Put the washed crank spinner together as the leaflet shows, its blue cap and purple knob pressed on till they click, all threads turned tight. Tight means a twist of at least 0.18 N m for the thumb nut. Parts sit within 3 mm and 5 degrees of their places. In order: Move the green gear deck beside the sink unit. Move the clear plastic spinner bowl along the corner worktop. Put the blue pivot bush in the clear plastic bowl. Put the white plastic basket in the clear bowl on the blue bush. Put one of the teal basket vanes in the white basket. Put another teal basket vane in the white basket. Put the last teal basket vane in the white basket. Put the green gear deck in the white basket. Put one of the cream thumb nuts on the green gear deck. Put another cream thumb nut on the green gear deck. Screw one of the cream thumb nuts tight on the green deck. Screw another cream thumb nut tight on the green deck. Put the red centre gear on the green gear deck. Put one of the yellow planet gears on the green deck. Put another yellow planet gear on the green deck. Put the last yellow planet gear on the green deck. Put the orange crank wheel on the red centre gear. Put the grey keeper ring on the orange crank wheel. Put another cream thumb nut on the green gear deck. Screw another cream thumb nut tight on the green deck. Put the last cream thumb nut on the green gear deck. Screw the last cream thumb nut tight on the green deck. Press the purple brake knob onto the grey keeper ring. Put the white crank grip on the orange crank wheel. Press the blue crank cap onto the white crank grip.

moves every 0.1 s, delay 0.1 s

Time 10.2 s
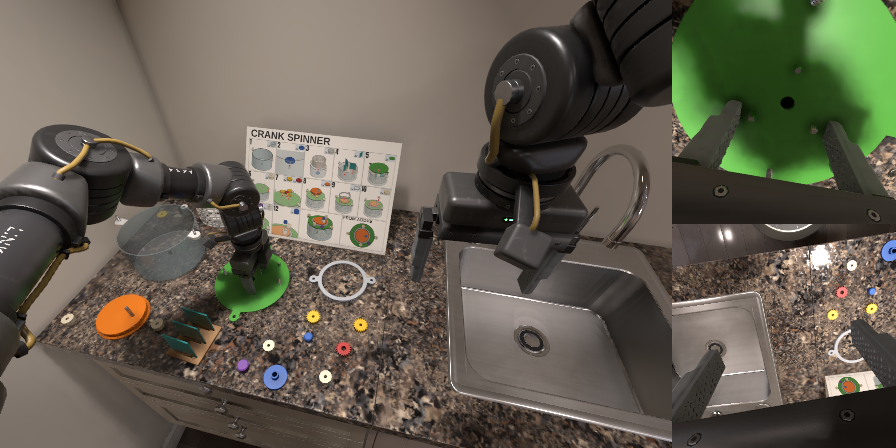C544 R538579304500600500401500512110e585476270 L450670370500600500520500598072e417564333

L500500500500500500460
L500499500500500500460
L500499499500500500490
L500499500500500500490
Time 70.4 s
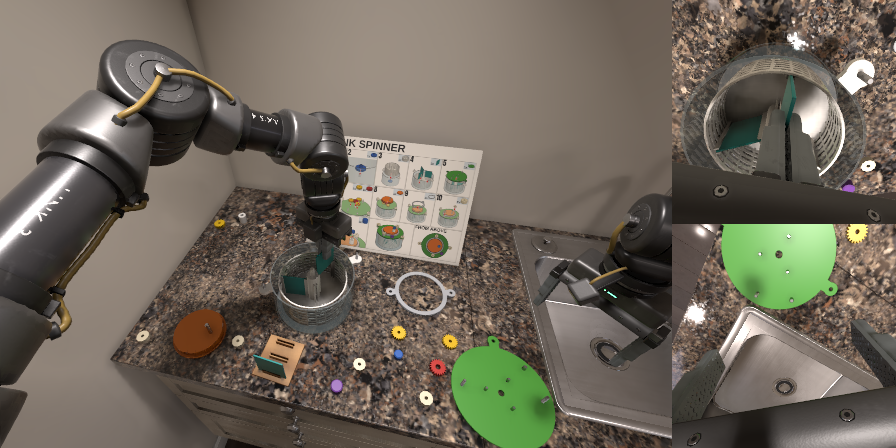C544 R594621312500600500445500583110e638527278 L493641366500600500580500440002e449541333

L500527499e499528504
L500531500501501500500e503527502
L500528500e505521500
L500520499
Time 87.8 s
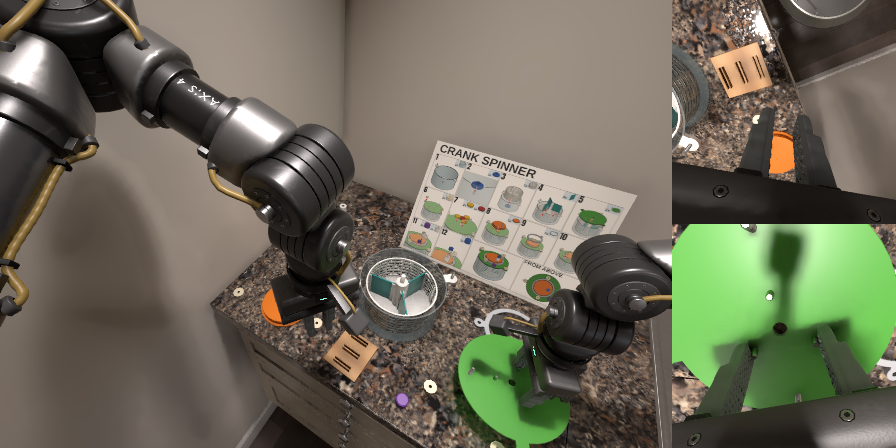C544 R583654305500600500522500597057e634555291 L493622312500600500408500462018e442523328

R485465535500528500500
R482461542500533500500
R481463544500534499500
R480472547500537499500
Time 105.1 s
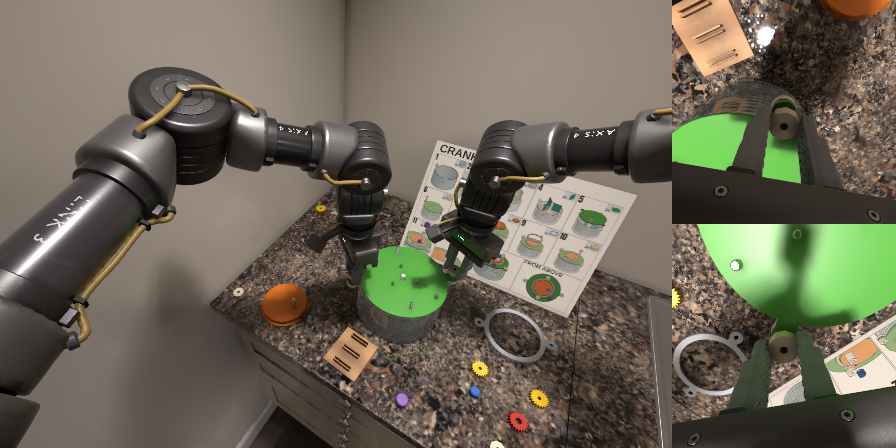C544 R563640355500600500446500584023e596538313 L509640352500600500469500595024e456547333

R500506500 L500506500
R500505500500504500500 L500506500500503500500
R500503500500523500500 L500503500500519500500
R499501500500544500500 L500502500500538500500
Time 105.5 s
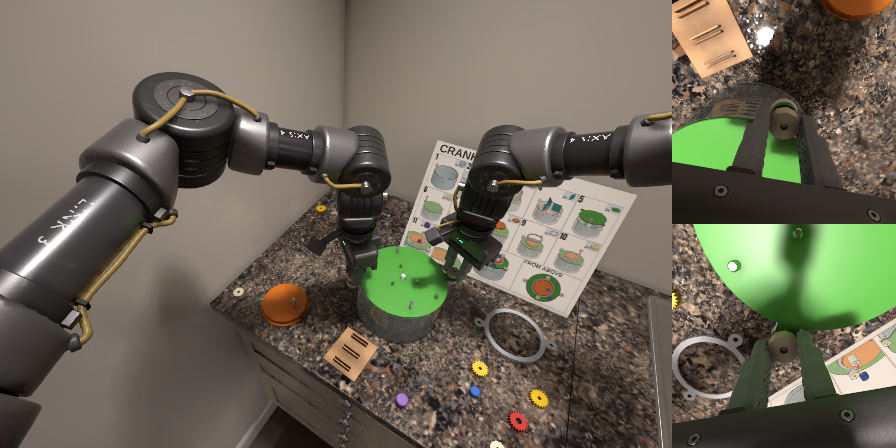C544 R563642355500600500447500585023e596540313 L509642352500600500470500596024e456548333

R499501500500555500500 L500502500500547500500e503489498
R499501500500557500500 L500501500500549500500
R499501500501558500500 L500501500500550500500
R499501500501557500500 L500501500500550500500e507487496
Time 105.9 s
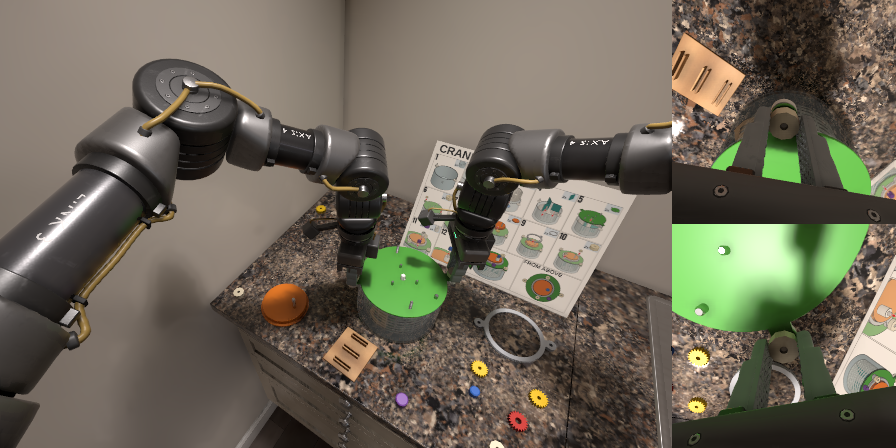C544 R563642355500600500516500599023e598545314 L509642352500600500531500595024e457544332

R499501500500558500500 L500501500500550500500
R499501500500557500500 L500501500500548500500
R499501500501558500500e502503500 L500501500500549500500e504495498
R500500500501557500500 L500501500500549500500e501500500
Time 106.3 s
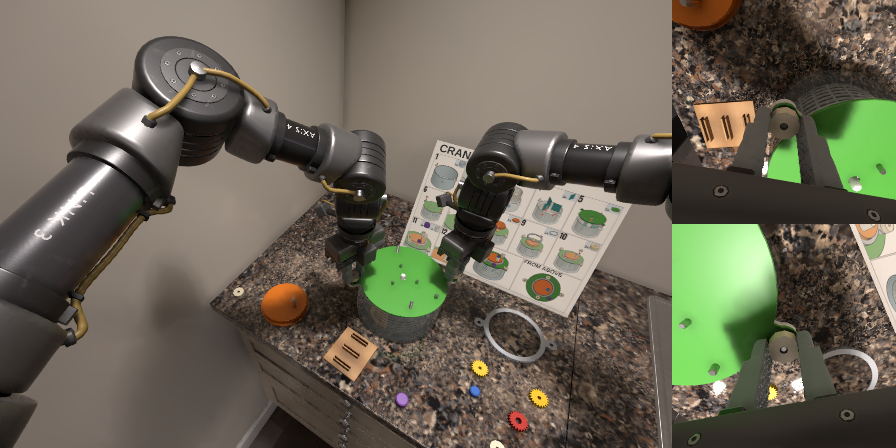C544 R563642355500600500584500554023e600550313 L509642352500600500586500551024e460539331

R500500501500557500500e500499500 L500501500500549500500
R500500501500557500500e499500500 L500501500500549500500e500500500
R500500501500557500500e498498501 L500501500500549500500e499504501
R500500500500558500500e499499500 L500501500500549500500e499503501
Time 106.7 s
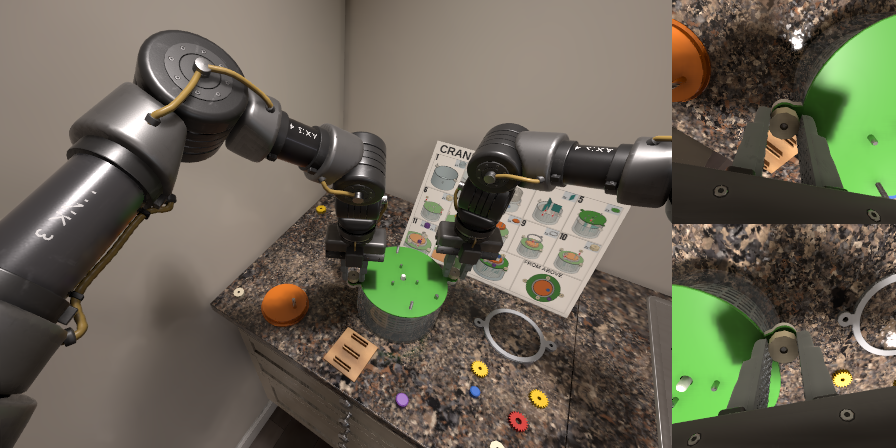C544 R563642355500600500596500474023e601550313 L509642352500600500598500482024e461538330

R500500500500557500500e498498500 L500501500500549500500e500503501
R500500500500557500500e500500500 L501501500500549500500
R500500500500557500500e498500501 L501501500500549500500e500501500
R500500500500558500500e500500500 L501501500500549500500
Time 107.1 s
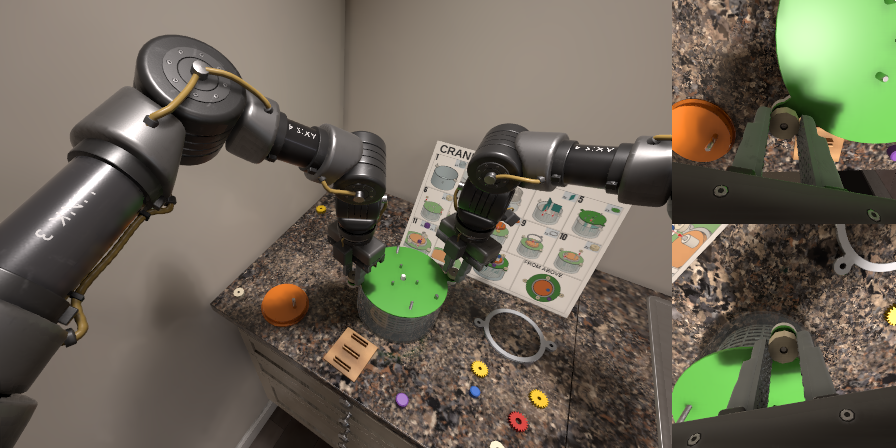C544 R563642355500600500545500411023e601550313 L509642352500600500563500422024e461539330

R500500500499557500500e499500500 L501501500500548500500e499502501
R500500500500557500500e499502500 L501501500500549500500e498502501
R500500500500557500500e500500500 L501501500500549500500e500500500
R500500500500557500500e500501500 L501501500500549500500e499500500
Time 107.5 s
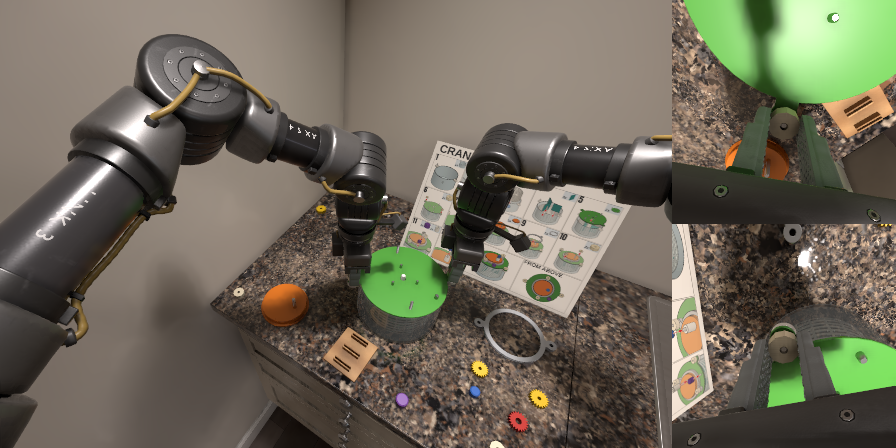C544 R563643355500600500464500407023e600550313 L509642352500600500496500400024e461539330

R500500500500558500500e500500500 L501501500500549500500e499500500
R500500500500558500500e499498500 L501501499500549500500e499503501
R500500500500557500500e500499500 L501501499500549500500
R500500500500553501500 L501501499500546500500
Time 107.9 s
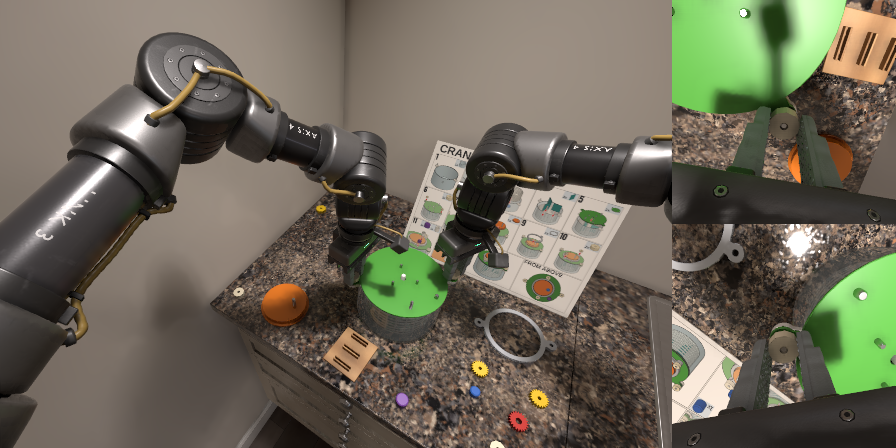C544 R563642355501600500406501465023e600550313 L509642352500600500431500427024e461539330

R500500500500533501500 L500501499500529500500
R500500500500513500500
hold
hold
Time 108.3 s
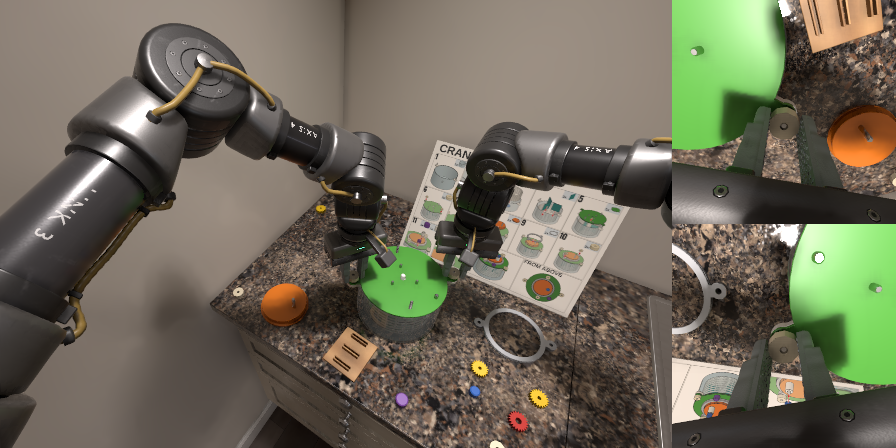C544 R562642355500600500401500515023e600552313 L508642352500600500407500463024e462537329

L501501499500500500500
R500500500500501500513 L501501499500500500512
hold
hold
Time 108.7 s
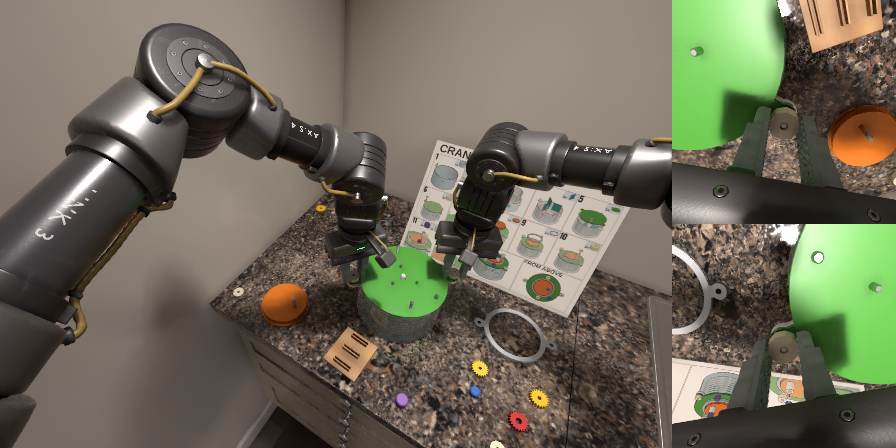C544 R563642355500600500401500515023e600552313 L509642352500600500407500464024e462537329

hold
R500500499500496500500 L500499500500496500500
R500500499500476500500e499492500 L500499500500476500500
R500499500500455500500 L500500500500455500500
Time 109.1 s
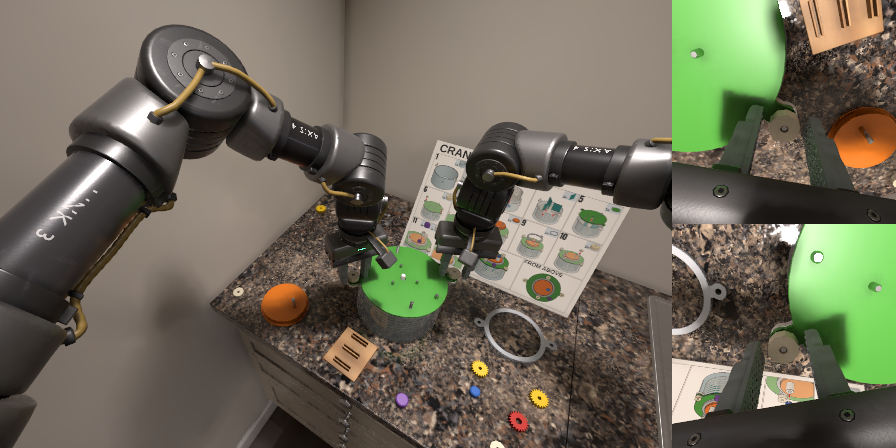C544 R563642355500600500401500513036e600552313 L509642352500600500408500462036e462537329

R499499500500444500500 L499500500500444500500
R499500500500442500500e496487500 L499500500500443500500
R499500500500442500500 L500500500500443500500
R500499500500442500500 L500500500500442500500
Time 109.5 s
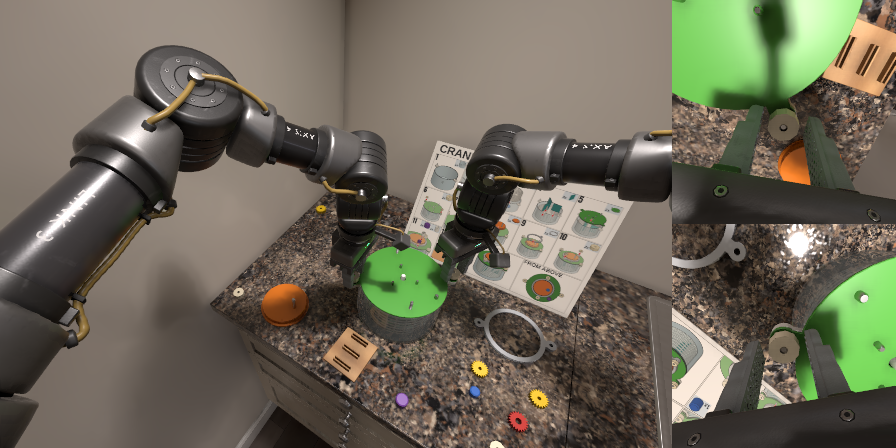C544 R563643355500600500418500443036e599547313 L509642352500600500457500410036e459542331

R500500499500442500500e495487500 L500500500500442500500
R500500500500443500500 L500500500500443500500
R500500500500442500500e495494501 L499500500500442500500
R500499500500443500500e501501500 L499500500500443500500e499505500
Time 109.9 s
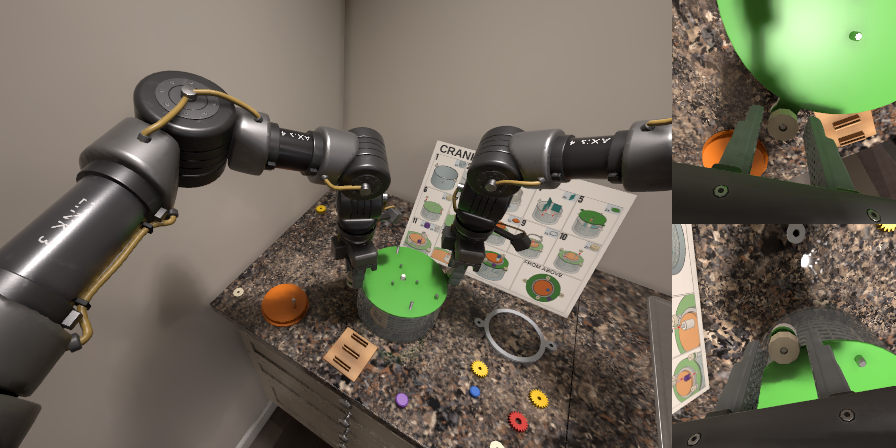C544 R562643355500600500488500401036e596542313 L509643352500600500539500408036e456549333

R500500500500443500500 L500500500500443500500e500500500
R501500500500442500500e500501500 L501499499500443500500e501499500
R500499500500441500500e501502500 L500500499500442500500e500498500
R500500499500442500500e501501500 L500500500500442500500e501500499
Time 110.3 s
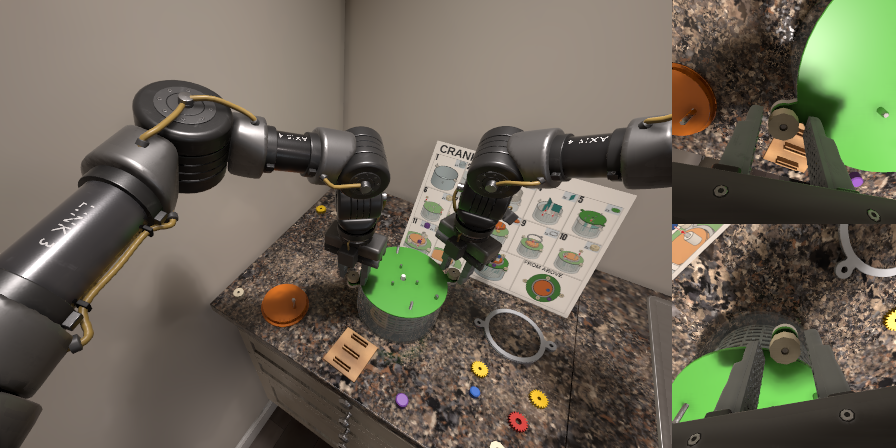C544 R563642355500600500566500425036e596541313 L509643352500600500594500467036e455550333

R500500500500442500500e500500500 L500500500500442500500e503499499
R500500500500442500500 L500500499500442500500e500500500
R500499500500442500500e500500500 L500499499500442500500e500500500
R499499499500442500500e503504500 L500499500500442500500e501500499
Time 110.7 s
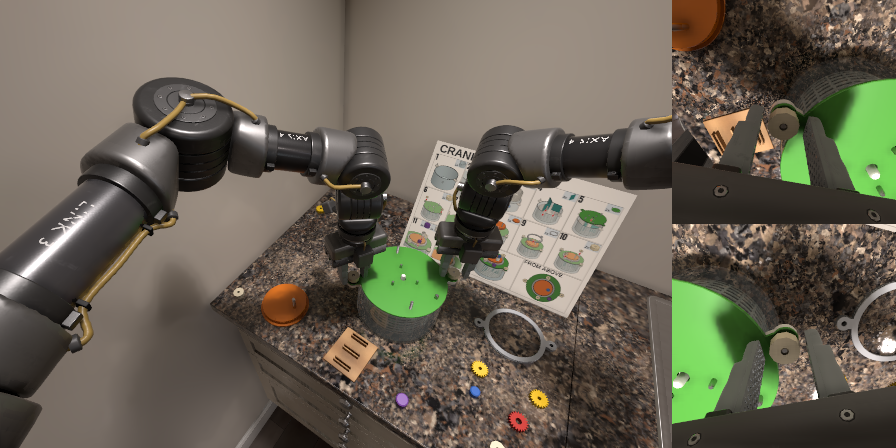C544 R563642355500600500600500500036e596541313 L509642352500600500587500549036e455550333

R500500499500443500500 L500500500500443500500e500500500
R500500500500442500500e501501500 L500500500500443500500e500500500
R500499500500442500500 L499500500499442500500e500501500
R500500500500442500500e501501500 L499499500499442500500e500500500
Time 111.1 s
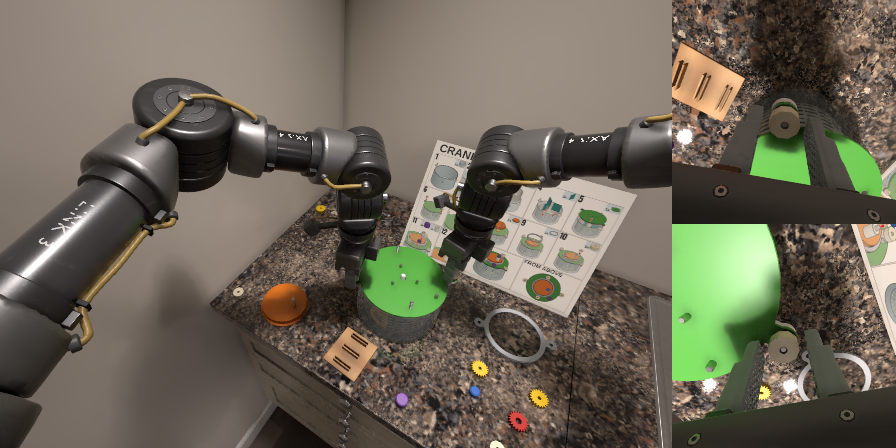C544 R562642355500600500566500575036e596541313 L509642352500600500522500598036e455550333

R500500500500442500500e501501500 L500500499500442500500e500500500
R500500500500442500500e500500500 L500500500500442500500e500501500
R500500500500442500500 L500500499500442500500e500500500
R500499500500445500464 L500499500500446500464e500501500
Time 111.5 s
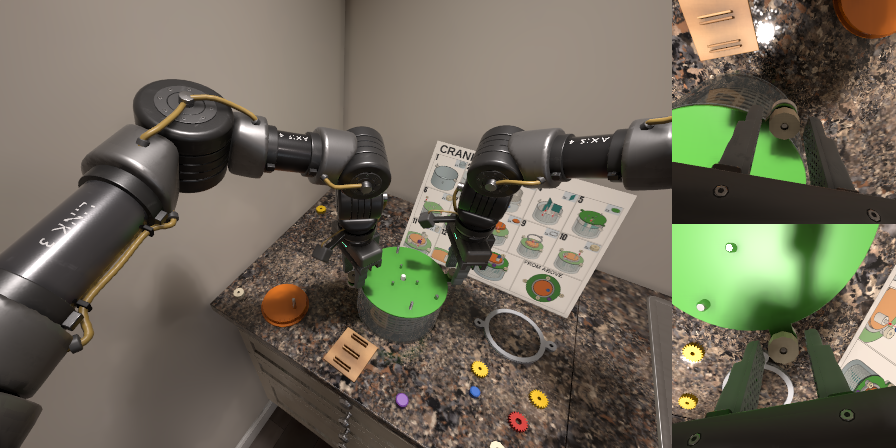C544 R563642355500600500488500599036e596541313 L509642352500600500441500581036e456550333

R499499500500466500500 L500499500500466500500
R499500499500487500500 L500501500500487500500
L500500500
R499500500500504500500 L500500500500504500500
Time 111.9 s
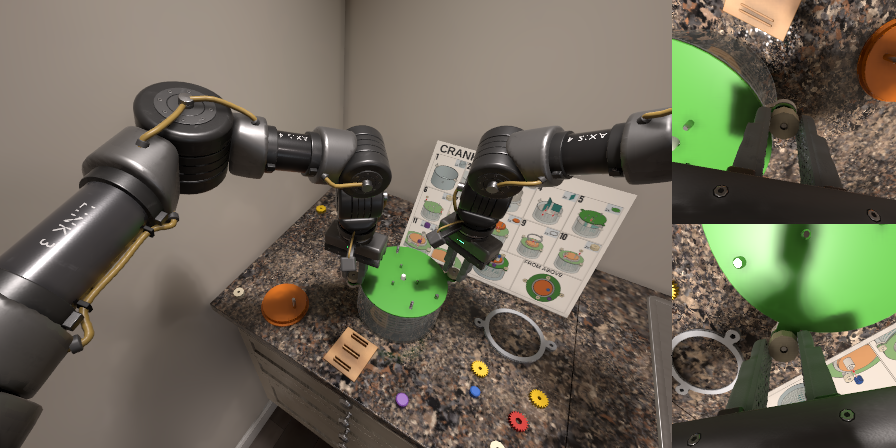C544 R563642355500600500440500580024e595538313 L509642352500600500409500541024e456551333

R499500500500525500500 L500500500500524500500
R499500500500546500500 L500500500500546500500e504488498
R499500500500557501500 L500500500500558500500
R499500500500560501500 L501500500500559500500
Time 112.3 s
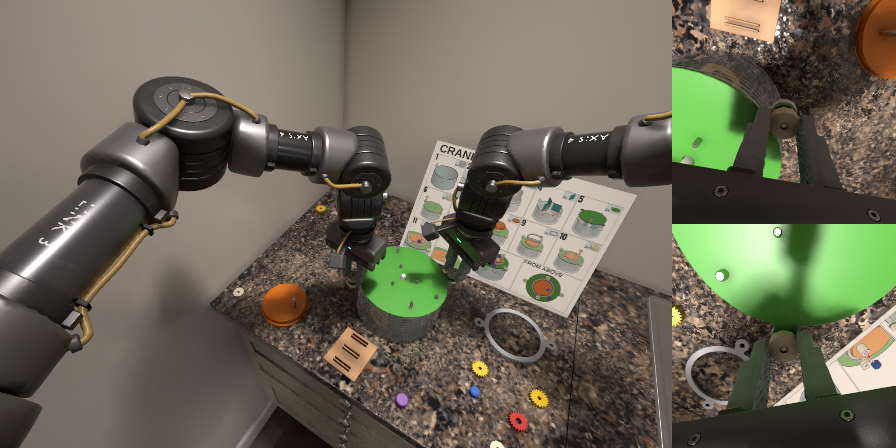C544 R563642355501600500469500595024e596540314 L509642352500600500427500569024e456548333

R499500500500561500500 L501500500500560500500e507483496
R499500500500560500500 L500500500500559500500
R499500500500559501500 L500500500500559500500
R499500500500560501500 L500500500500559500500
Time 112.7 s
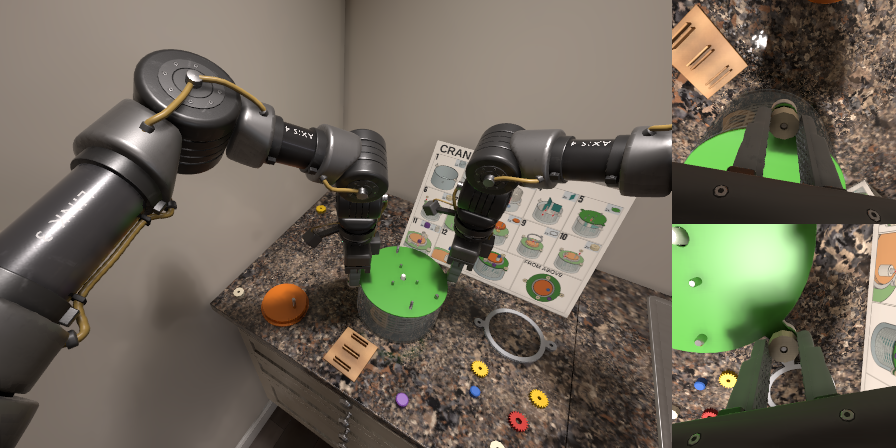C544 R563642355501600500553500585024e599546313 L509642352500600500506500600024e459542331

R499500500500560500500e503508500 L500500500500560500500e503494498
R499500500501560500500e501503500 L500500500500559500500e500500500
R499500501501560500500e500499500 L500500500500560499500e498502501
R500500501500560500500e501501500 L500500500500560499500e500499500
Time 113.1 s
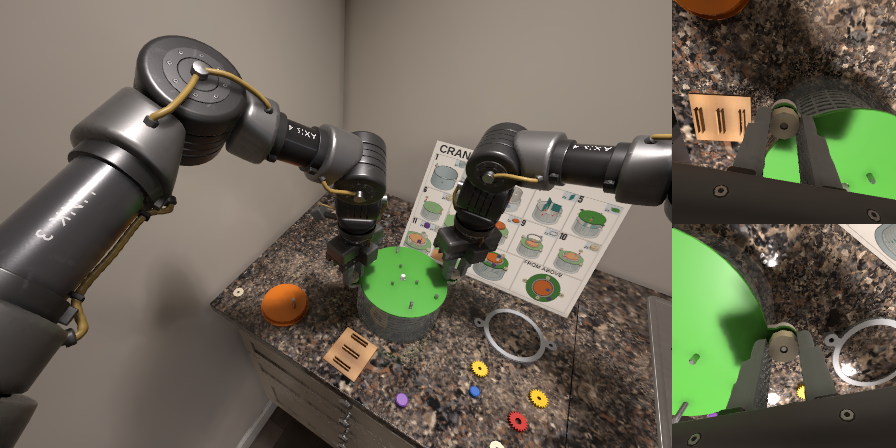C544 R563642355500600500599500514024e600550313 L509642352500600500580500560024e460539331

R500500501500560500500e500500500 L500500500500560500500e501497499
R500500500500559500500e501501500 L501500500500559500500e500501500
R500500500501559500500e500498500 L500500500500559500500e499501500
R500500500500560500500 L500500500500560500500e499499500
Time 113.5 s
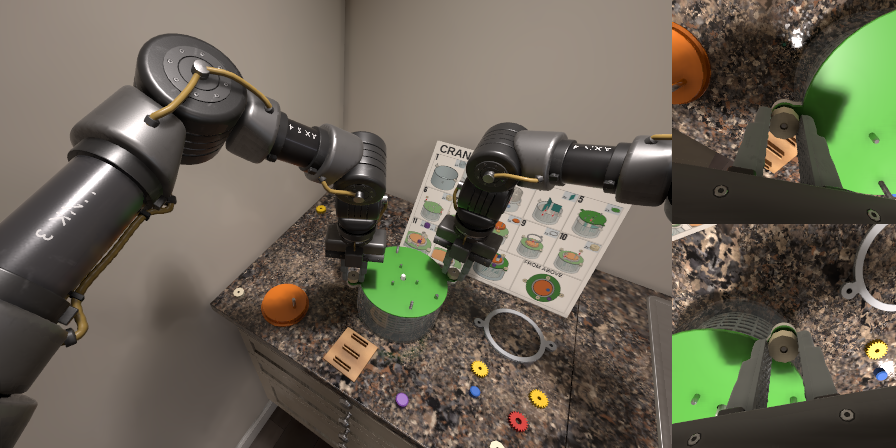C544 R563642355500600500575500434024e600550313 L509642352500600500598500478024e461539330

R500500500500560500500e500500500 L500500500500560500500e500500500
R500500500500560500500e500499500 L500500500500559500500e500500500
R500500500500559500500e500498500 L500500500500559500500e500500500
R500500500500560500500e501501500 L500500500500560500500e500500500
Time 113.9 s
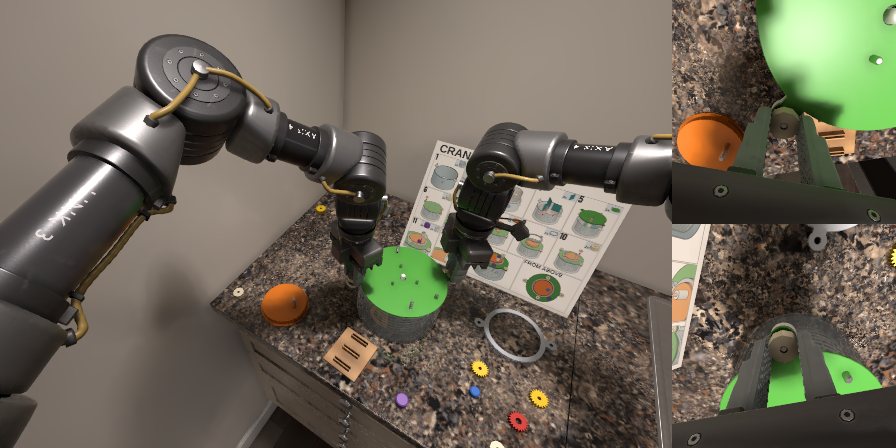C544 R562642355500600500497500400024e600550313 L509642352500600500546500411023e460539330

R500500500500559500500e500500500 L500500500500560500500e500500500
R500500500500560500500e500499500 L501500500500560500500e501498499
R500500500500560500500e500500500 L501500500500560500500e501498499
R500500499500560500500e501503500 L500500500500560500500e500500500
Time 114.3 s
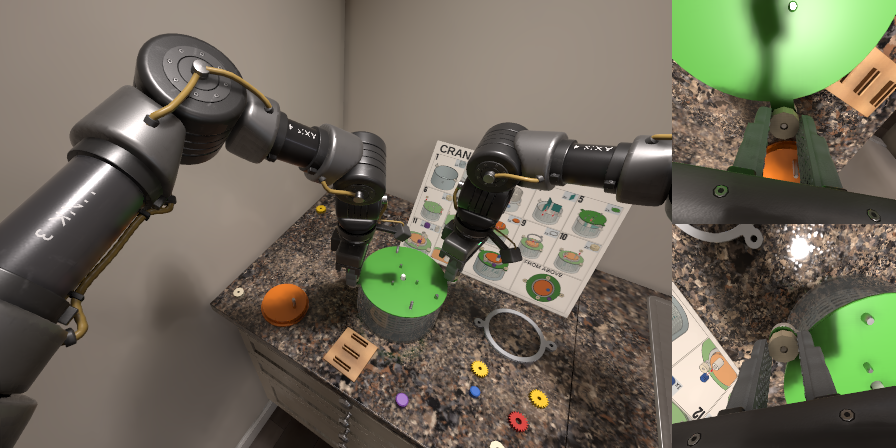C544 R563642355500600500422500437024e600550313 L509642352500600500462500408023e461539330

R500500499500560500500e500502500 L501500500500559500500
R500500499500556500500 L500501500500555500500
R500500499500535500500 L500500500500535499500
L501500500500514500500
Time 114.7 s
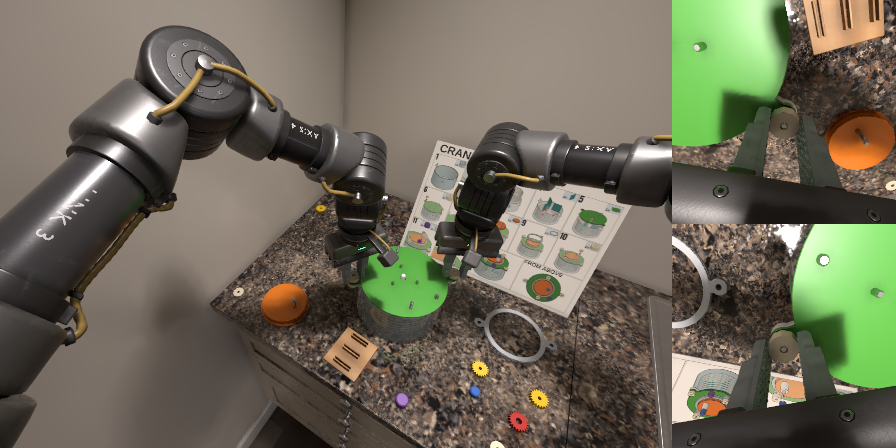C544 R563642355500600500402500518024e601551313 L509642352500600500406500467023e462536329

L500500500500503500500
hold
R499500501500500500500
hold
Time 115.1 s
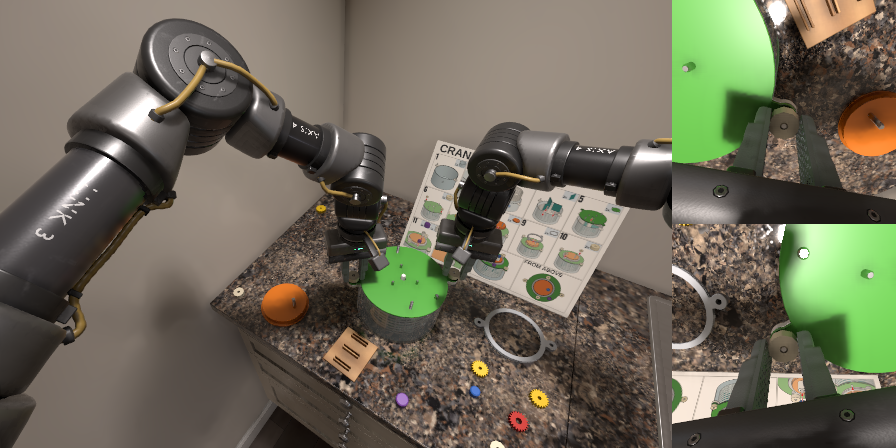C544 R563642355500600500404500529024e601552313 L509642352500600500402500480023e463535329

hold
hold
R500500500500500500512 L501500500500500500512
hold
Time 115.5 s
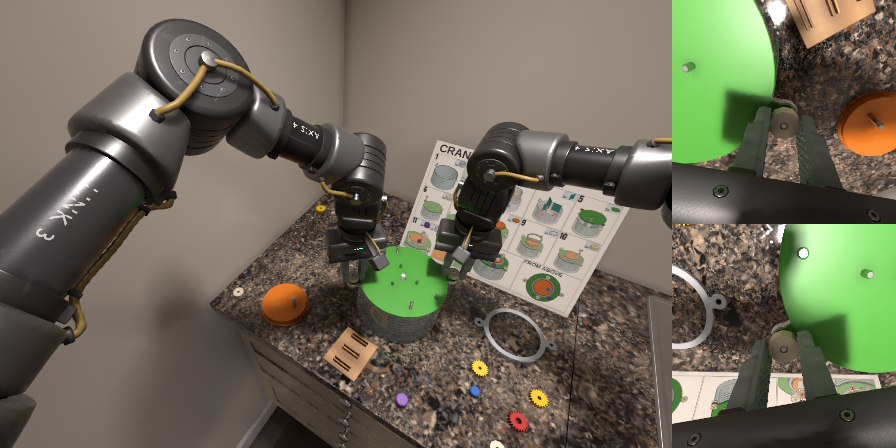C544 R563642355500600500404500529024e601552313 L509642352500600500402500480023e463536329

hold
R500500500
R500500500500496500500 L499500499500495499500
R500500500500476500500e499493500 L499500499500475499500
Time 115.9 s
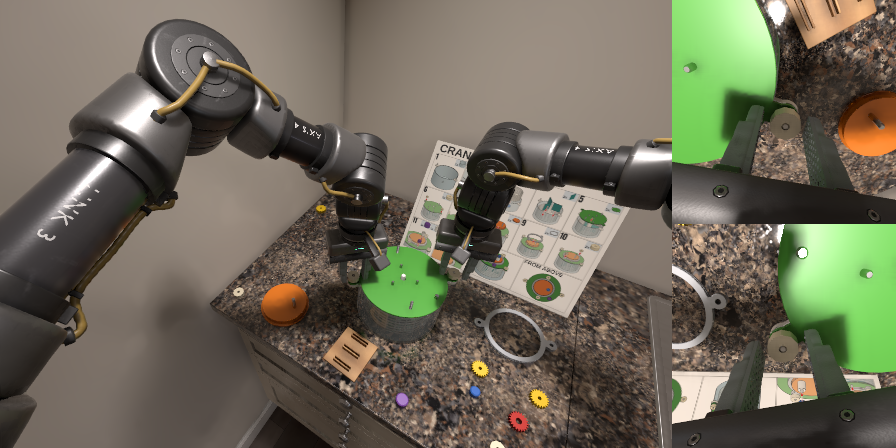C544 R562642355500600500404500529036e601552313 L509642352500600500402500479035e463536329

R500500500500454500500 L499500500500454500500
R499500500500443500500 L500500500500443500500
R499500500500441500500e494486501 L500500500500442500500
R500500499500440500500 L500500500500441500500
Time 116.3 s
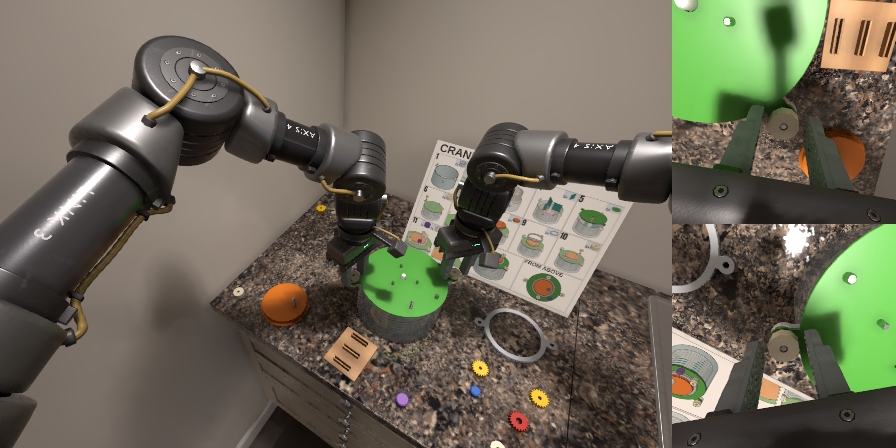C544 R563642355500600500406500465036e600549313 L509642352500600500435500424035e460539331

R500499500500440500500 L500500500500440500500
R500500499500441500500e494486500 L500500500500440500500
R500499500500441500500e495489500 L500500500500441500500
R500499500500440500500 L500500500500441500500
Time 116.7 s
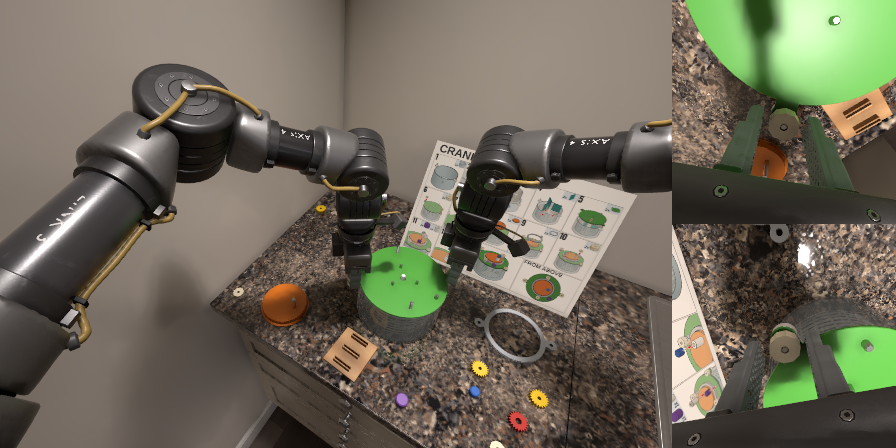C544 R563643355500600500467500406036e597543313 L509642352500600500517500401035e457546332

R500500501500440500500e500500500 L500500500500441500500e498508501
R500500500500441500500 L500500500500442500500e501504500
R500500499500441500500e501501500 L500500499500441500500e500501500
R500499499500441500500e503503499 L500500499500440500500e501498500
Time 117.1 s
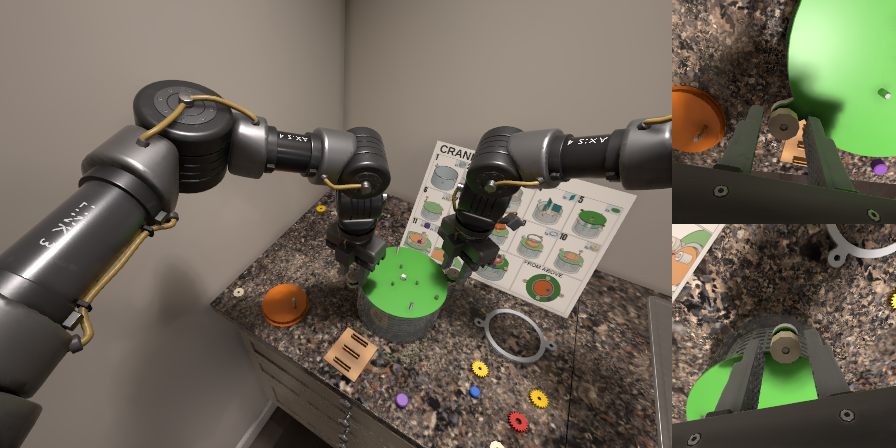C544 R563643355500600500551500414036e596542313 L509643352500600500586500448035e455551333

R500501499500440500500 L500500499500440500500e500501500
R500500501500440500500e500500500 L500499500500441500500e500499500
R500500500500440500500 L499500500500441500500e500500500
R500500500500440500500e502501500 L500500500500440500500e500500499
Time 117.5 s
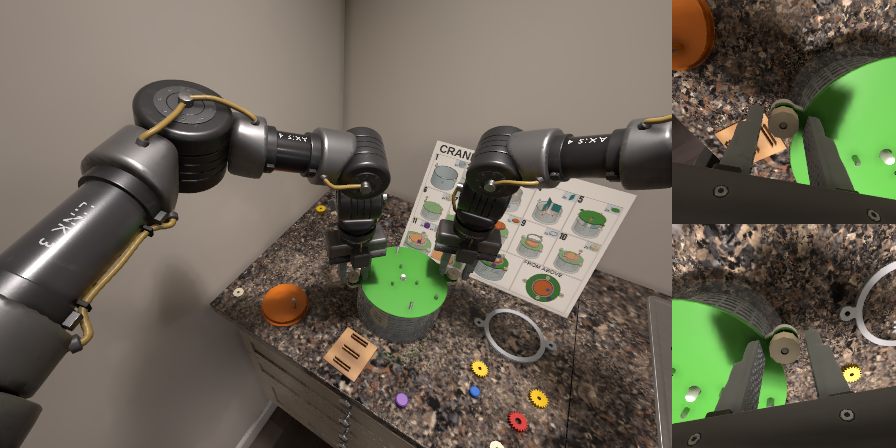C544 R562643355500600500599500484036e596541314 L509643352500600500595500532035e455550333

R500499500500441500500e503503499 L500500500500441500500e501500500
R500500499500441500500 L500500500500441500500e500500500
R500500500500441500500e500500500 L500500499499441500500e500499500
R500499500500440500500e501501500 L500500499500440500500e500500500
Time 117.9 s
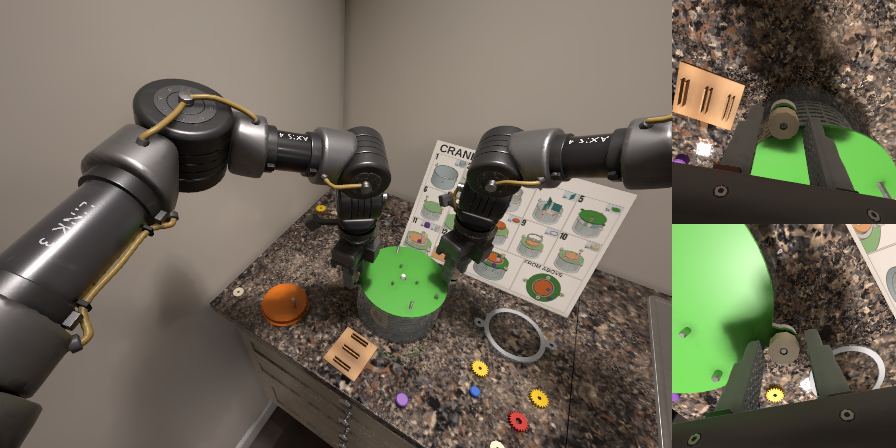C544 R563642355500600500576500565036e596541313 L509642352500600500537500593035e455550333

R500500500500440500500e501501500 L500500500500440500500e500501500
R500500500500440500500e501501500 L500500500500441500500e500500500
R500500500500440500500 L500500500500440500500e500500500
R500500500500441500500 L500500500500441500500e500500500
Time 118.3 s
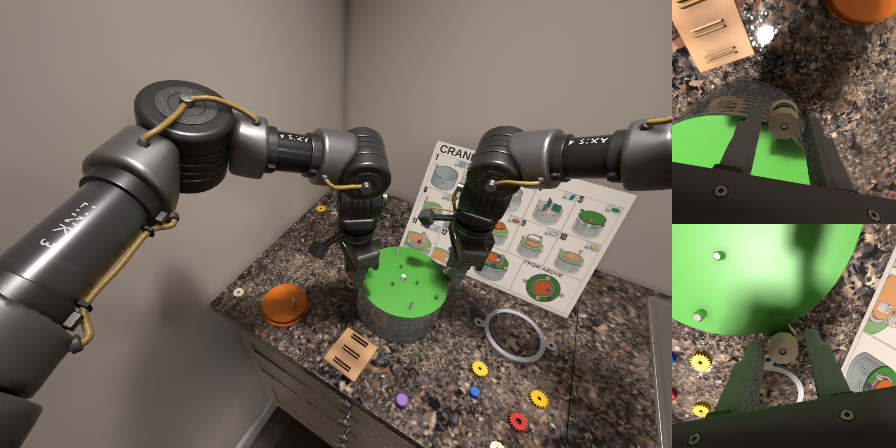C544 R562643355500600500500500600036e596542313 L509643352500600500453500588035e456550333

R500499500500444500464 L500499500500445500464
R499499499500464500500 L499499500500465500500
R499500499 L499500499500486500500
L500500500
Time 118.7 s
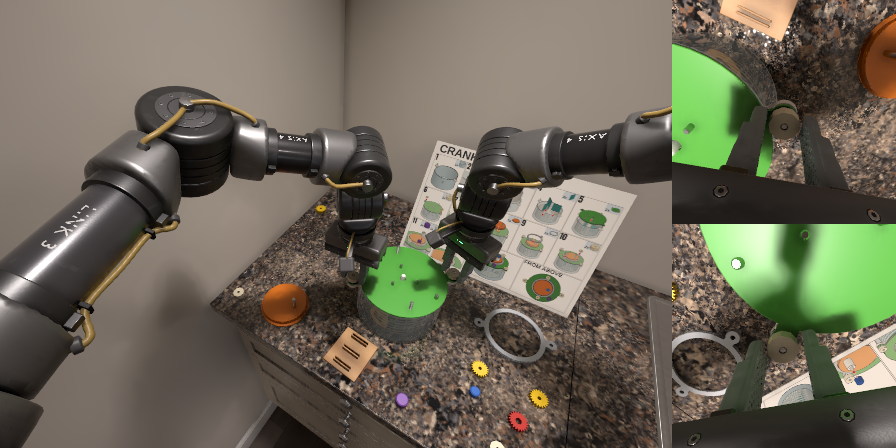C544 R563642355500600500440500580025e594538314 L509643352500600500410500543024e455552333

hold
R500500500500500500500
R500500500500504500500 L501500500500504499500
R500500500500524500500 L501500500500524499500e501490499
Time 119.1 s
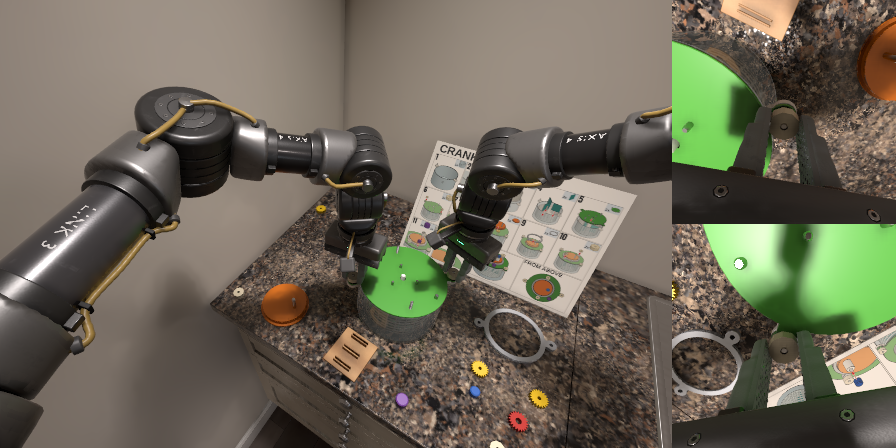C544 R563642355500600500440500580024e594538314 L509643352500600500410500543023e455552333

R500500500500546500500 L501500500500546500500
R500500500500557500500 L501500500500557500500
R500500501500559501500 L501500500500559500500
R500500501500559500500 L500500500500559500500e505485497
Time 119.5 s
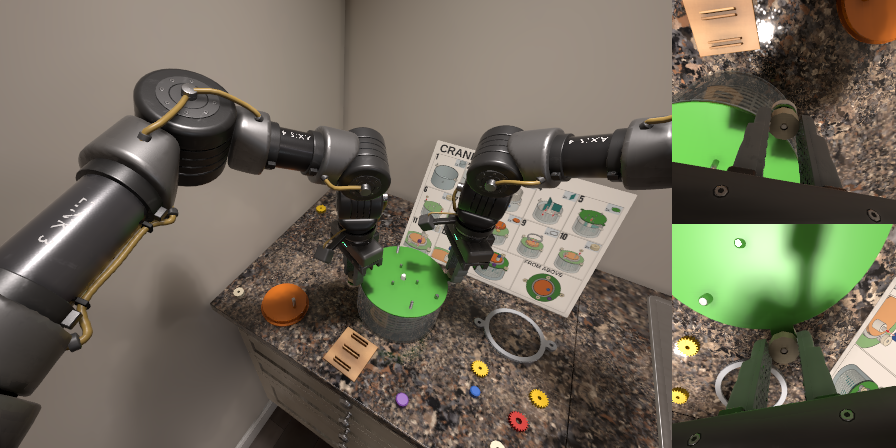C544 R562642355500600500502500600024e596541314 L509642352500600500454500589023e457547333

R500500500500560500500 L500500500500560500500
R499500500500560500500 L500500500500560500500
R500500500500559500500 L500500500500559500500e508484495
R500500500501560500500 L500500500500560500500e505491497
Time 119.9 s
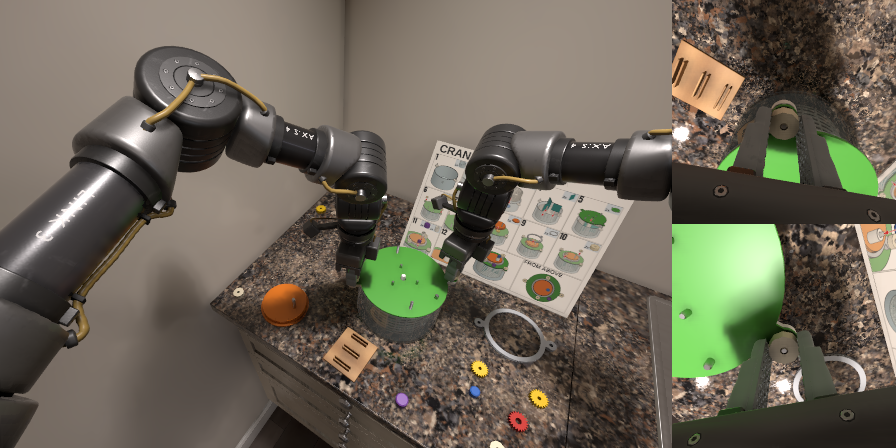C544 R563643355501600500577500563024e599547313 L509643352500600500538500592023e459542331

R500500500501560500500e503504499 L500500499500560500500e502497499
R499500500500559500500e501501500 L500500499500559500500e500500500
R499500500500559500500e500499500 L500500500500559500500e501500500
R499500500500559500500e500499500 L500500500500559500500e501501500
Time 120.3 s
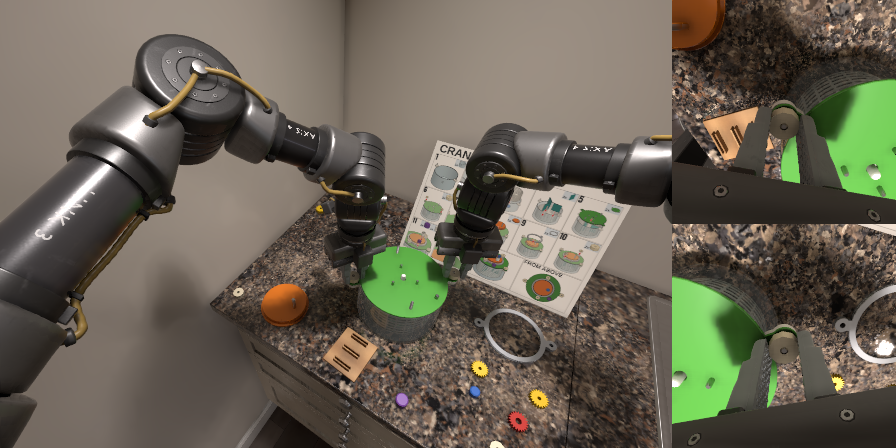C544 R563643355501600500598499482024e600550313 L509643352500600500595500530023e460539330

R499500500500560500500e500499500 L500500500500560500500e501501500
R499500500500560500500e501500500 L500500500500560500500e500501500
R499500500500559500500e501500500 L500500500500560500500e501501500
R499500500501560500500e500498500 L500500500500560500500e500501500
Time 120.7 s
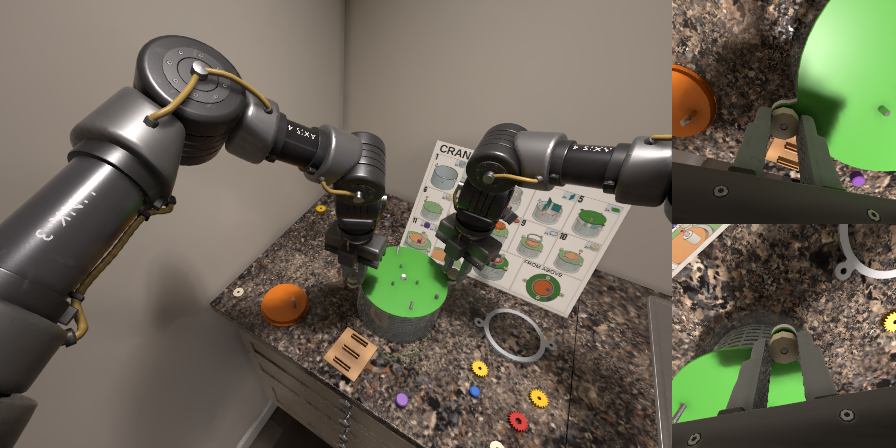C544 R563643355500600500549500413024e600550313 L509643352500600500584500446023e460539330

R499500500501560500500 L500500500501559500500e500500500
R499500500500559500500e500500500 L500500500501559500500e501500500
R499500500500559500500e500500500 L500500500500559500500e501500500
R499500500500559500500e500498500 L500500500500559500500e500500500
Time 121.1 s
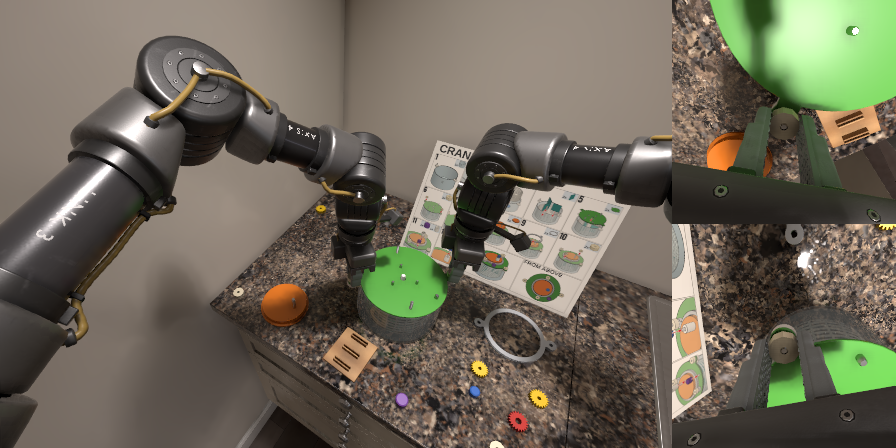C544 R563643355500600500465500406024e600550313 L509643352500600500514500401023e460539330

R499500500500560500500 L500500500501560500500e502498499
R499500500501560500500e500500500 L500500500501561500500e502498499
R499500500501560500500 L500501500500560500500
R499500500500560500500e501505500 L500501500500560499500
